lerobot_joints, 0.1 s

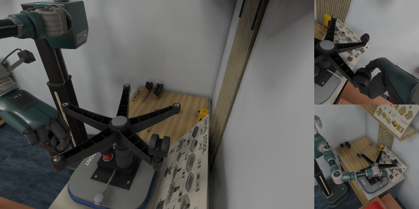R joints 83 111 -81 80 105 -58 -23, 326 -684 1116, -1 0 -100, 98 -20 -1, 40, tips 16 19 124, 24 74 125, 6 74 125, -10 43 56, -22 41 51. Torso joints 784. Base. Camera 592 -955 1429, -5 82 -57, 100 7 2
{"j1.pos": 82.9, "j2.pos": 111.1, "j3.pos": -81.2, "j4.pos": 80.0, "j5.pos": 105.3, "j6.pos": -58.0, "j7.pos": -23.3, "grip.pos": 41, "thumb_x.pos": 15.9, "thumb_y.pos": 19.0, "thumb_z.pos": 124.4, "index_x.pos": 24.3, "index_y.pos": 73.5, "index_z.pos": 125.3, "middle_x.pos": 6.4, "middle_y.pos": 73.5, "middle_z.pos": 125.3, "ring_x.pos": -10.3, "ring_y.pos": 43.0, "ring_z.pos": 56.2, "little_x.pos": -21.9, "little_y.pos": 41.4, "little_z.pos": 50.8, "t1.pos": 783.8, "forward.pos": 0.0, "left.pos": 0.0, "turn_left.pos": 0.0}

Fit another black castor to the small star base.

{"j1.pos": 82.9, "j2.pos": 111.1, "j3.pos": -81.8, "j4.pos": 80.0, "j5.pos": 105.4, "j6.pos": -57.4, "j7.pos": -23.4, "grip.pos": 26, "thumb_x.pos": 20.1, "thumb_y.pos": 59.1, "thumb_z.pos": 109.4, "index_x.pos": 21.8, "index_y.pos": 51.8, "index_z.pos": 119.3, "middle_x.pos": 5.5, "middle_y.pos": 52.7, "middle_z.pos": 118.0, "ring_x.pos": -10.7, "ring_y.pos": 42.5, "ring_z.pos": 55.8, "little_x.pos": -21.5, "little_y.pos": 41.4, "little_z.pos": 50.7, "t1.pos": 783.9, "forward.pos": 0.1, "left.pos": 0.1, "turn_left.pos": 0.0}
